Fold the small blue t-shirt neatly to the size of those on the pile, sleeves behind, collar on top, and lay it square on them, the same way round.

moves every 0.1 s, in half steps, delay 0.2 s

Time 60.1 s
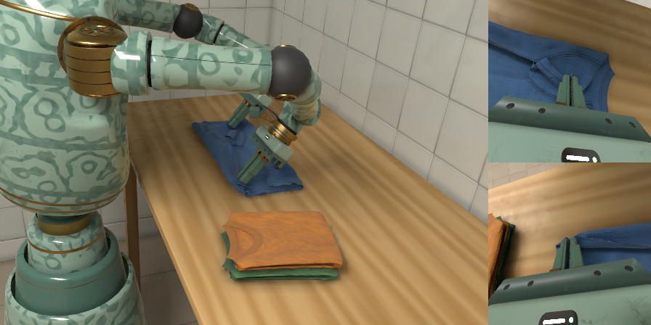C528 R507654510441577477464500593005e521572465 L499653586440576476463500593003e464586609

hold
R501500498500500500504 L501500503500500500505
R504500495500500500510 L502500507500500500511
R505500493 L500500506
R504498495500500500507 L500498506500500500507
R504498495 L500498506
R506498496 L502498507501500498507
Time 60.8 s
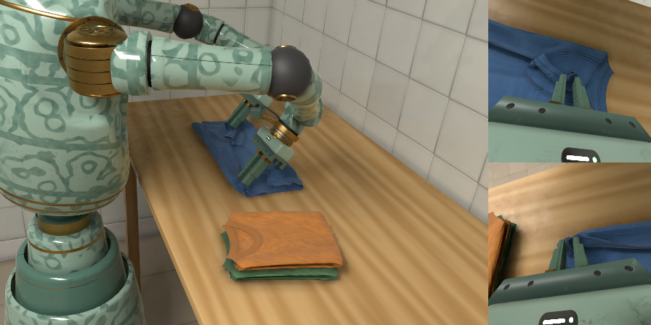C528 R508654509441577477464500593022e521572465 L499654587440576476463500593021e464586609

R505488498501500496500 L504490506501500496500
R506478500503500493504 L507478505503500493505
R507472503504500491500 L507472505504500491500
R507474503504500491500 L507474505504500491500
R503480499504500489500 L503482499504500489500
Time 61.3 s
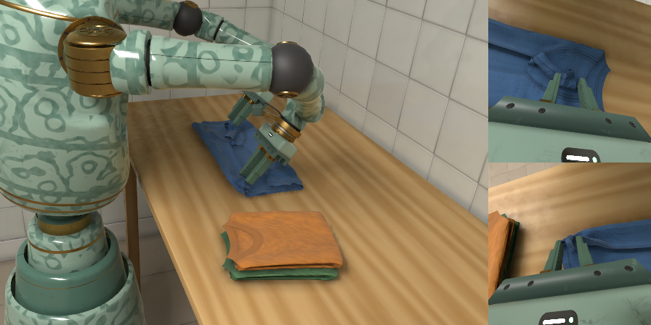C528 R510651509443579478464500593026e521570463 L500651589443579477463500593033e464585611

R494486498506500485500 L497486490506500485504
R488488498507500481500 L491488486507500481500
R486488497508500479500 L486490482508500479500
R484490496509500478500 L482492480511500478500
R481494495509500476500 L479494477511500478503
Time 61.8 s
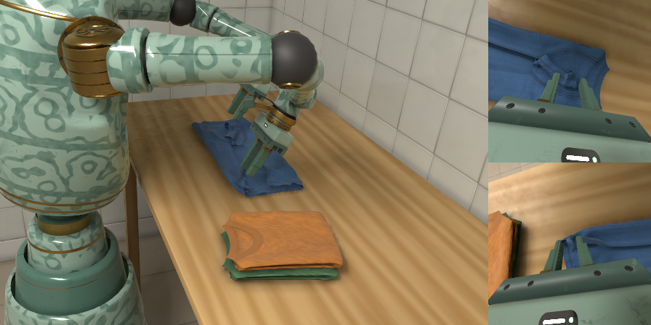C528 R509647509456588483464500593026e521563456 L500647587455588482464500593037e458579620

R477498493509500476500 L473500475509500476500
R477500493509500476500 L470504473509500476500
R475502492509500478500 L466506472509500478500
R476506491508500479500 L466506472508500479503
R476508491507500481500 L467508474507500481500
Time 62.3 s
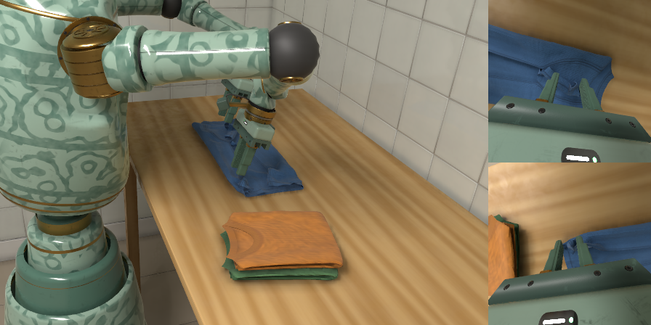C528 R504647507475596490464500593026e521559450 L494647581474596490464500593040e451577627

R479508494507500483500 L470508478506500485500
R486504497 L480506486504500491500
hold
hold
hold
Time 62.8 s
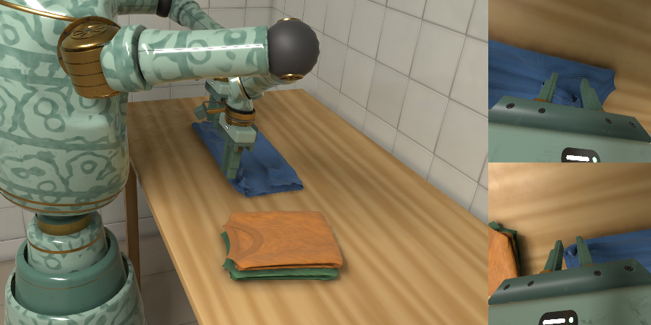C528 R499648506488599495464500593026e520557448 L487649575487599495464500593043e446577631

hold
hold
R499512497501500496497 L500510500501500496500
R499524497503500493494 L501520498502500494500
R501528498504500491500e502508505 L503526499503500493500
R502528501504500491491e503508510 L504524500504500491503
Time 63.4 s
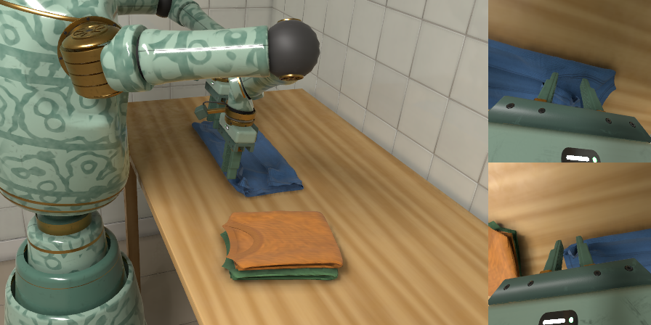C528 R499649506488599495464500593026e520558448 L487649575488599495464500593043e446578631

R506524502504500491500 L506522502504500489500
R507518503504500491500 L507518503504500489500
R509510504505500491497 L511510504504500491500
R509508504505500491500 L511506504503498493500
R514504503502500494500 L517502507502498494500
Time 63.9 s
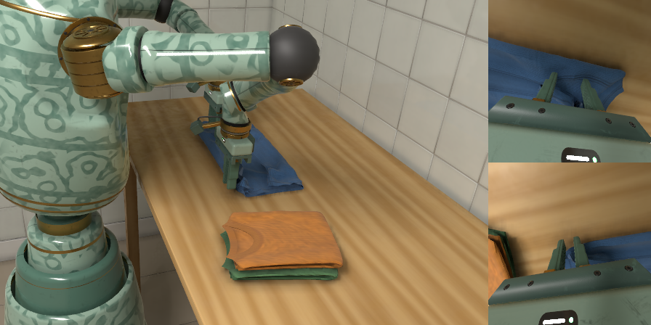C528 R500656506497600498464501593017e521560450 L489656575496600498464500593046e446582631

R516500504 L522500511
R517498507 L524500511
R517500507 L524500509
R517500507 L526498510
R517500507 L526498510500502500497
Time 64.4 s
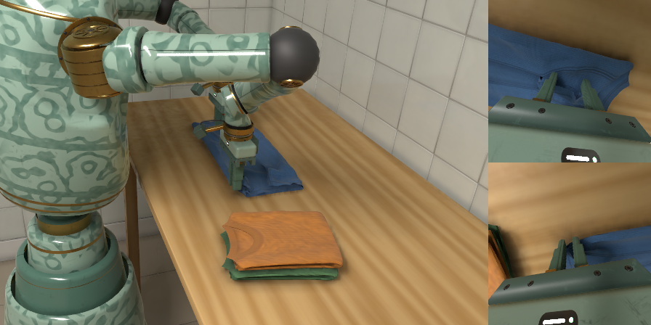C528 R504657507500600500464500593014e521561450 L493657578500600500463500593046e446582630

R517498507 L526498510
R517498507 L524500511
R517500507 L526498510
R517500507 L524498509
R518500505 L526500510
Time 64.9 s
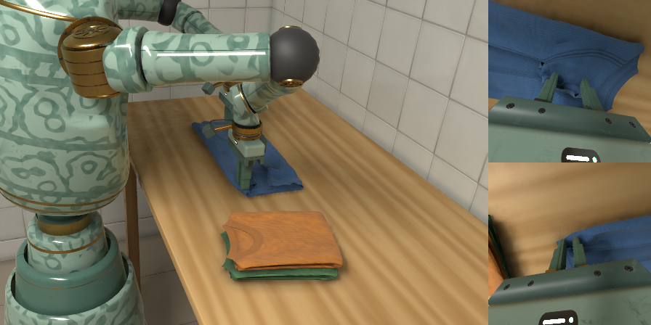C528 R509657509500600500464500593014e521561451 L500657580499600500464500593043e448583628

R518500505 L525500512501498498503
R517500507 L525500512
R517498507 L524500511500500500497
R518498505 L524500509
R518500505 L526498510
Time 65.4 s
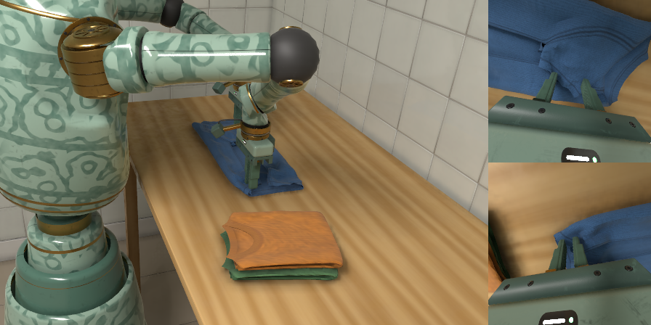C528 R513657510500600500464500593014e521561452 L507657583500600500463500593046e451583626

R517500507 L526498510
R517500507 L525500512
R518498505 L524500511
R518498505 L522498509500500500503
R513488505 L521488508500500500503
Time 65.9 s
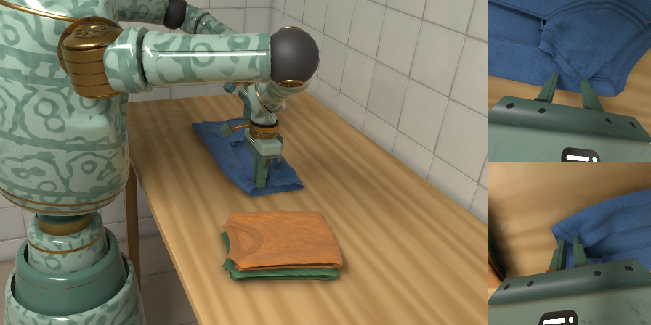C528 R518657512500600500464500593014e521562453 L514657586499600500463500593043e454584623

R507478503501500498503 L517480507
R506472502 L513474505
R506472502500500500504 L511472504
R507472503 L513472505
R506476502 L511476504
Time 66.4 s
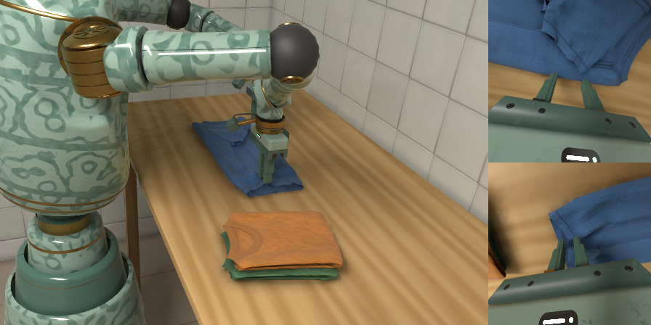C528 R521654513501600500464500593017e521560452 L519654588499600500463500593046e456582621

R504484501 L507484503501500498497
hold
hold
hold
hold
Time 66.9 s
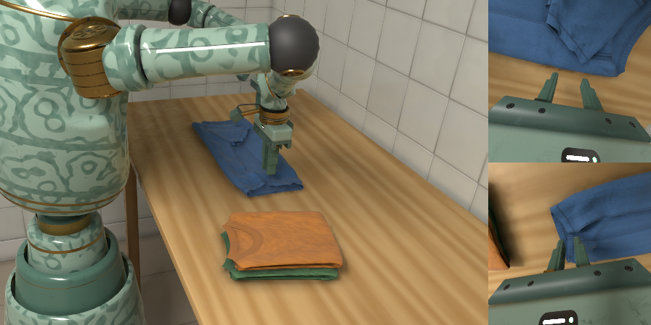C528 R523649514501600500464500593018e520557452 L522649589500600500463500593043e457580620

hold
R496498499501500498500 L502494488499516502500
R494498498 L507488477499532504500
R494496498501502496500 L509484471499540504500
R493496497501502496500 L512486470499538502500
R493496497501500496500 L512488470499538502500
R493498497501500496503 L510488468499540502500
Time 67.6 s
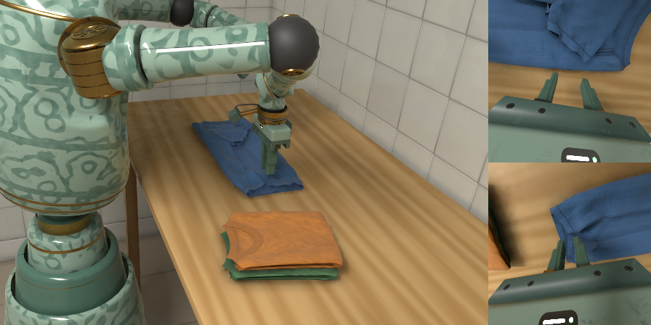C528 R522649513503600501464500593018e520556451 L523647585498600500485500599043e460580616

R493498497501500496500 L509488465499540502500
R493496497502502494500 L509488465499538502497
R492496499 L511490466499538502500
R492498499502500494500 L511490466501538503500
R492498499502500494500 L510492463501540503500
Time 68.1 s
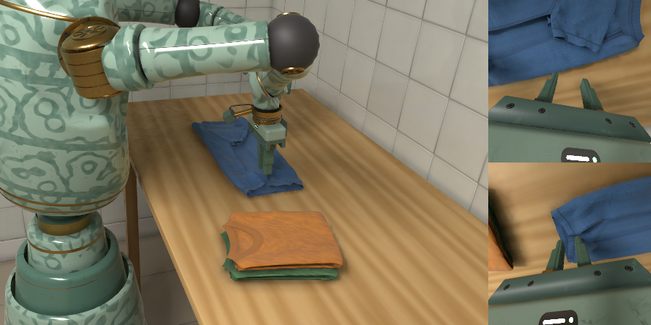C528 R520648513506600502465500594021e520555450 L526644577496600500517500599040e464580611

R493498497502502494500 L511492461501540503500
R493498497502502494500 L509492461501538503500
R493498497502500494503 L509492461501538503500
R493498497501500496500 L510494463502538501500
R492498499501502496500 L510496463502538501500
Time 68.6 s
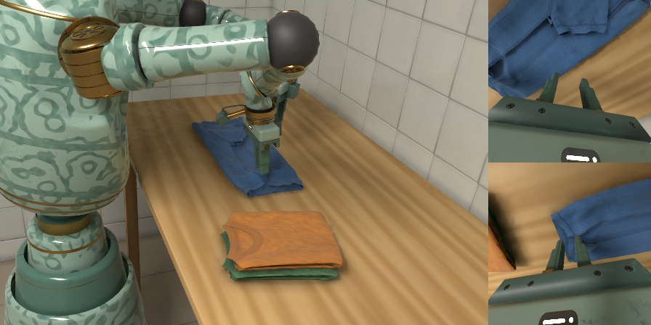C528 R519648512511599504466500594021e520555450 L529642567493600503550501587040e469581602

R492498499500502494500 L511496461502538501500
R493498497500500494500 L509496461502538501497
R493500497502500494500 L509498461502540501497
R493500497502502494500 L509498461502540501500
R493502497502502494500 L509500461502538501500
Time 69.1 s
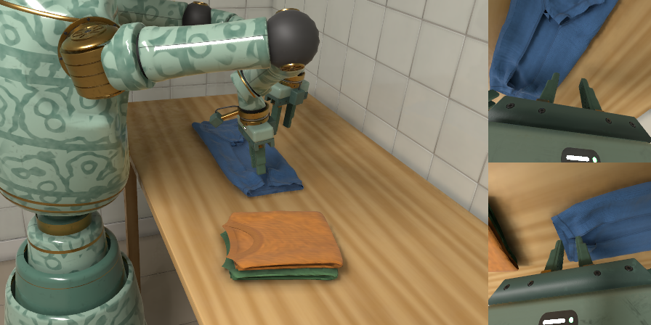C528 R517648512516599505466501594024e520554450 L532641557494600507577500564037e473581592

R494500500502500494503 L508500462502538501500
R494500500502500494500 L508500462502538501500
R494500498503500493500 L508500462502538501500
R494502498503502493500 L507502464504538500500
R494502500502502494500 L507504466504540500500
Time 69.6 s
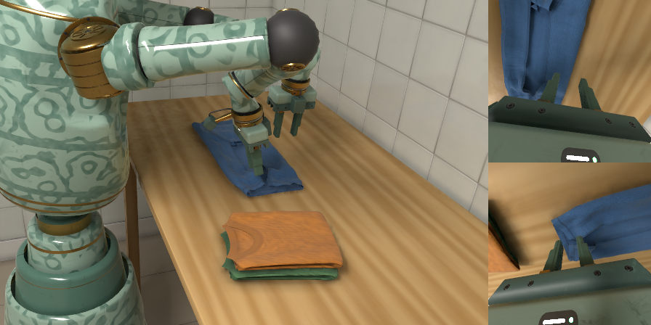C528 R515648512521598507467500594027e520554450 L534641547495599511594501533037e476582581

R496502500502502494500 L507504466503540499500
R494502498502500494500 L507504466503538499500
R494504498502500494500 L506506468503538499500
R496504499502500494503 L504506467503538499497
R496504500502502494500 L505506470503538499500
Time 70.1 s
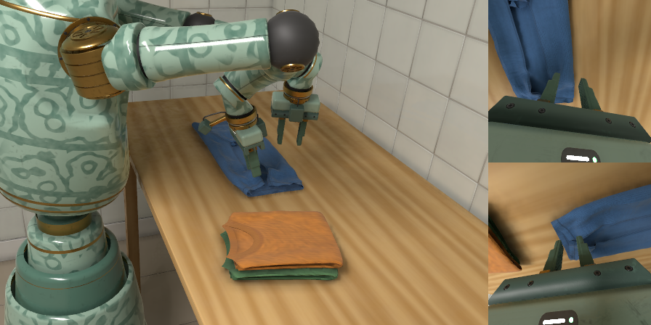C528 R514649511526596509468500595027e520555451 L536642538500599515600500498037e476583571

R496502500502502494500 L505508472503540499500
R496502499 L505510472501540498500
R498502499502500494500 L504510474501538498500e499500487
R497504501502500494500 L503510475503538499500
R497504501502502494500 L502510479503538497500
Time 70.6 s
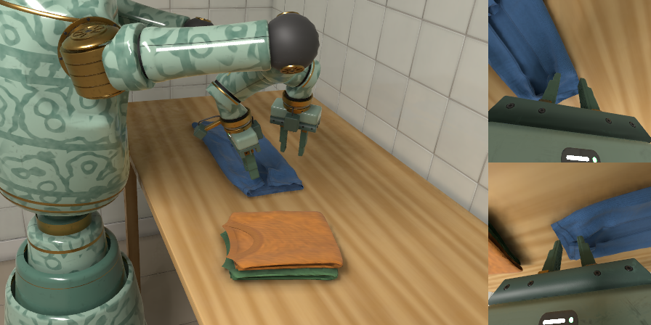C528 R513650511531595510469500595030e520556452 L538644530506598517593500463034e476585565

R498504499501502496500 L502512479501538496500
R498504499500500496500 L503512482501538496500
R498504499500500496500 L500514483501540498500
R497504501502500494500 L499514487501538498497
R498504499 L498516489501538496500
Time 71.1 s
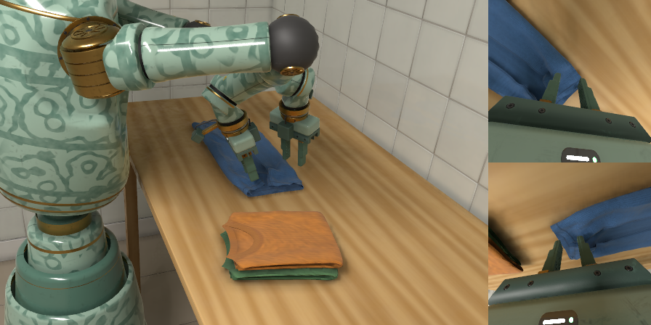C528 R513651511535593511470500595030e520557454 L539647524514598515574500433034e476587563

R498504499501502496500 L499516491501538496500
R500502500501502496500 L498518493501538498500
R499502502501500496500 L497516497501536498500
L496510499501524498500
hold
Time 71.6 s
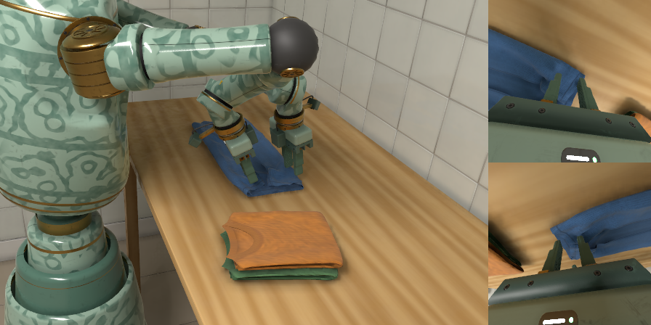C528 R513652511539591512471500596030e521558455 L538652521521597510543500410031e475591566

R498500499
hold
R498502499 L500500500
R500508500 L500508500
R500518500 L500518500
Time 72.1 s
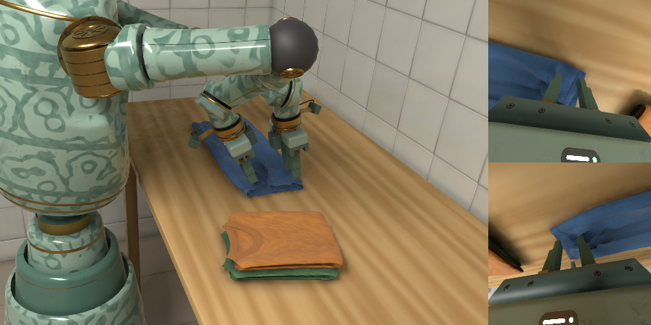C528 R513653511539591512470500596030e521559456 L538653521522597509536500407031e474592567

R499522502 L500522500
R499522502 L500522500
R499518502 L500518500
R500514500 L500514500
R500512500 L498512499
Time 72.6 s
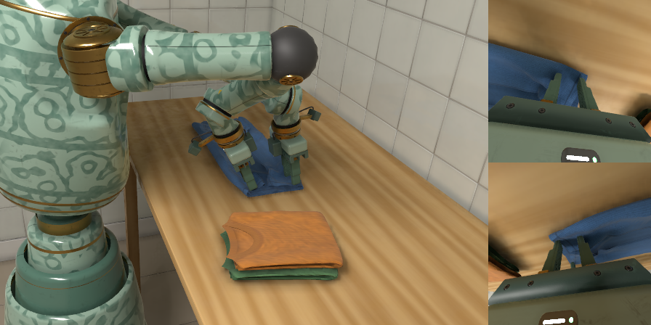C528 R513658512539591512470500596030e521563457 L539659521522597509536500407031e474595565

R498512499 L497514501
hold
hold
hold
hold
R499508502499500502496 L499512502500500500494
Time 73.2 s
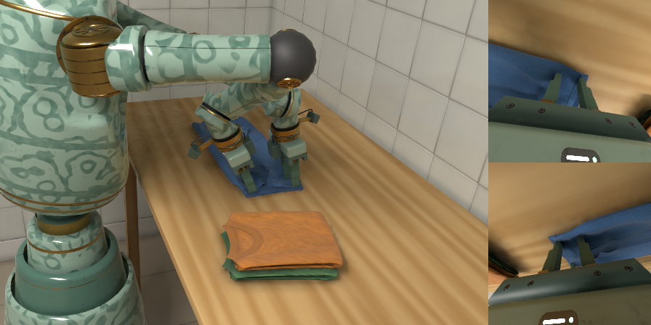C528 R513659512540591512470500596030e521564458 L538659521523597509536500407031e473595565

R499508502499500502490 L499512504499500502490
R499508504 L498512506
R499508504501500503497 L497512507502498501494
R499508504 L497512507502498501500
R499508504500500500494 L497512507502500501496
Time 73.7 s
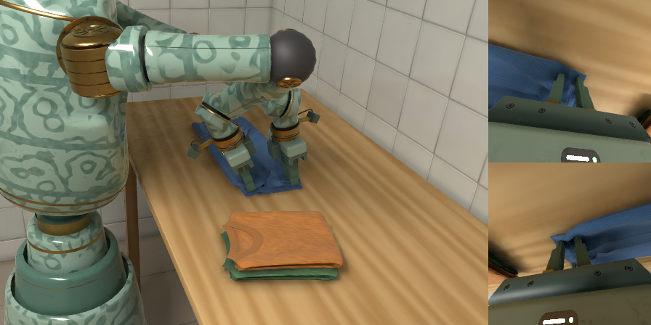C528 R513659512540591512470500596018e521564458 L538659521523597508536499407017e473595566

L499512508
R499508504499500502496 L499510508499500502495
R499508504 L498510510
R499508504501500503497 L497510507502500501497
R498508506 L497510507
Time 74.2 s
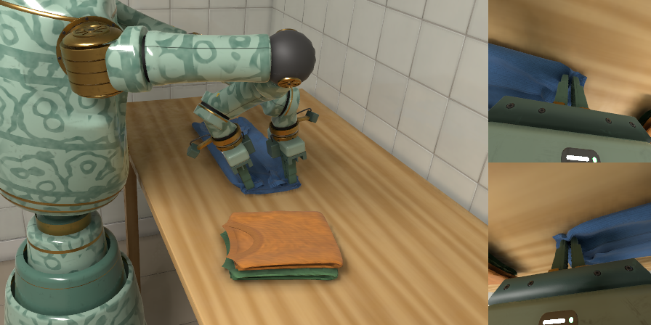C528 R512659513540591512470501596008e521564459 L538659522523597508536499407007e473595568

L499510508
R500508504 L498510510
R500508504
L499510508499500502490
R499508502
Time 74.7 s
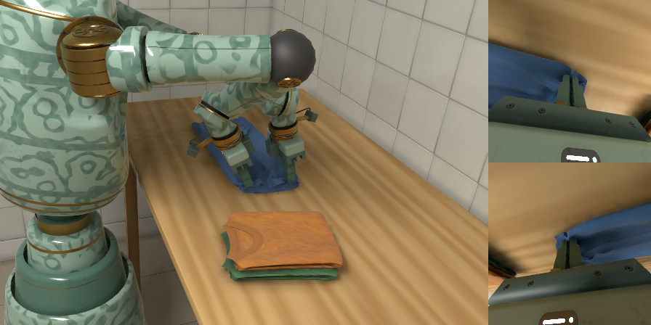C528 R512659514540591512470500596003e521564460 L538659523523597508536500407004e473595568

hold
hold
hold
R497492507 L498494512e504490512
R492476514 L496480520
R488466525 L493468529
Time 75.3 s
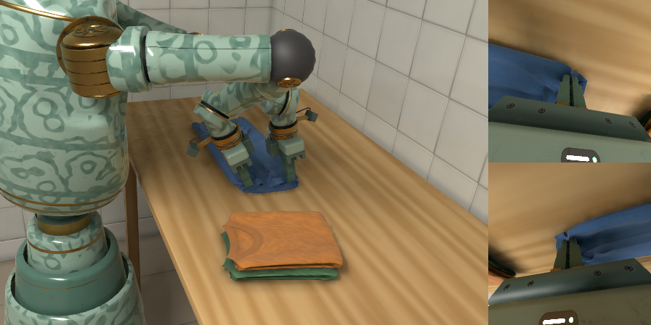C528 R512659514539591512470500596003e521564460 L537659524522597508536499407003e473595570

R483464532 L488464532
R482464534 L484464535
R484466535 L486466535
R484466535 L485464537
R484468535 L486466537
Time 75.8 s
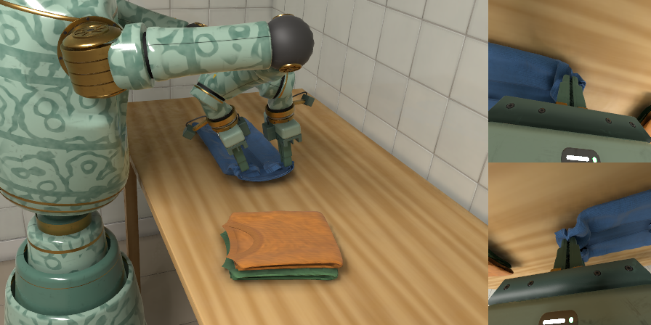C528 R508650522539591512470500596003e520558467 L535650532522597508536499407003e474591582

R484468535 L486466535
R484466535 L486466535
R484466535 L486466535
R485468533 L486468535
R489480522 L489482522
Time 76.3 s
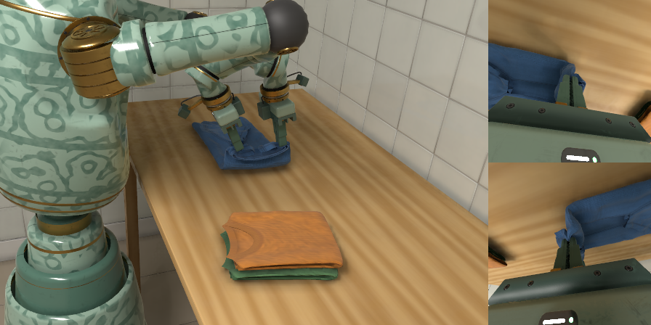C528 R505641531539591512471500596003e518553474 L531642542522597508536499407003e472586593

L495494507503500499500
hold
hold
hold
hold
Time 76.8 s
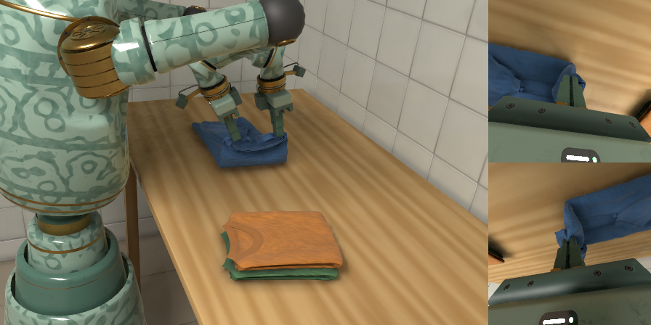C528 R504639534539591513470500596003e517552476 L530639544522597509536500407003e471585596

hold
hold
R492484516 L493484517
R485468533 L487468534
R482460540 L482458540
R482462540502498501500 L482460540
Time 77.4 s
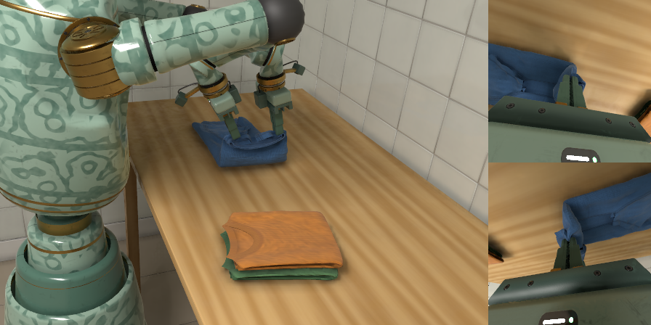C528 R502636537539591513471500596003e516550479 L529636548523597509536500407003e470583600

R483462538 L485462539
R483464538502498501500 L485464539
R485466539 L483468538
R483472538502500501500 L484472537
R484480537504500501500 L486480537
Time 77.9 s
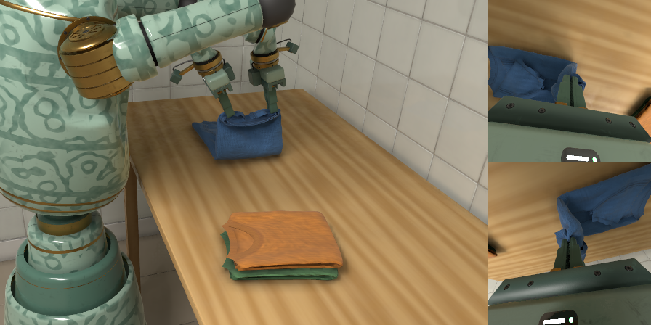C528 R498627547539591514469498595003e512546484 L525627557523597509536500407003e467578608

R486488535 L486488535
R487500534502498501500 L484500535
R484510535502498501500 L484510535
R484520535 L484520535
R484526535502498501500 L484526535
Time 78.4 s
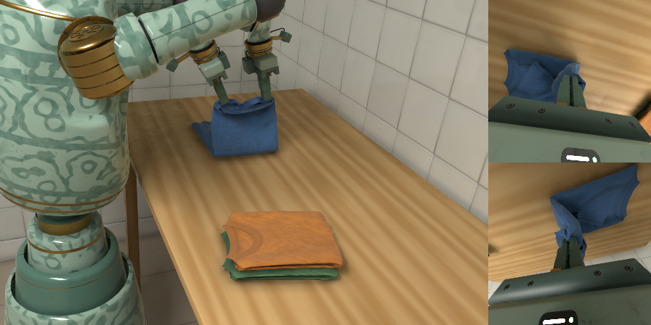C528 R494625557538591516469496595003e508546492 L521625568522597509536500407003e460576618

R484532535 L486532535
R484534535504500500500 L486534535
R486534535504500500500 L486534535
R486534535 L484534535
R484534535502498501500 L485534533
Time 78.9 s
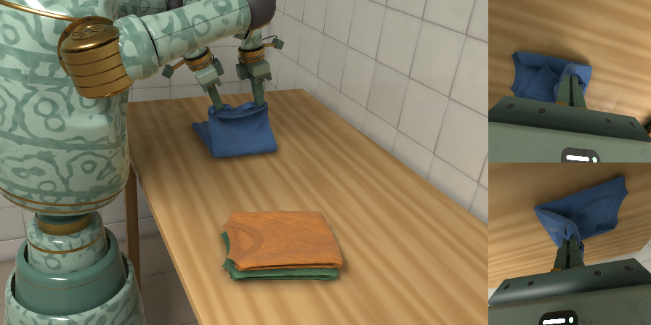C528 R491632566538591518469495595003e505551500 L518632576522597509536500407003e455581623

R484536535 L484536535
R485534533502498501500 L484536535
R485532533504498501500 L484534535
R485532533 L485532533
R486530531 L486530531
